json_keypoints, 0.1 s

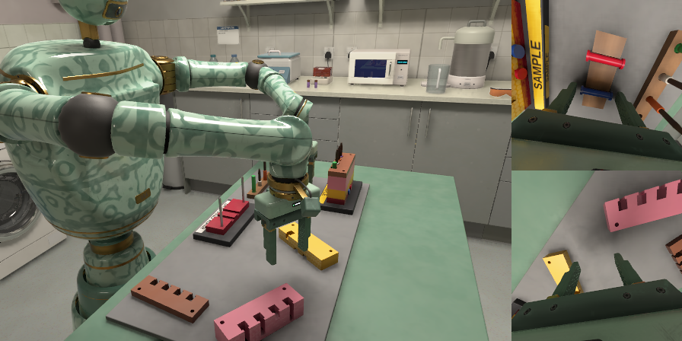R 610 -143 75, 0 -1 -100, -57 -82 1, 62. L 508 250 30, 0 0 -100, -100 0 0, 71. Base. Camera 781 -664 468, -37 84 -39, 92 39 -3
{"right": {"points": [610.1, -142.6, 194.6, 633.3, -109.4, 74.4, 586.4, -177.1, 74.9]}, "left": {"points": [507.9, 249.3, 149.6, 462.3, 249.5, 29.6, 553.4, 249.5, 29.6]}, "base": [0.0, 0.0, 0.000]}

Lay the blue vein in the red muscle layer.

{"right": {"points": [610.2, -142.7, 194.5, 633.4, -109.5, 74.3, 586.4, -177.2, 74.8]}, "left": {"points": [508.2, 250.2, 149.4, 474.6, 250.4, 29.4, 541.6, 250.4, 29.4]}}
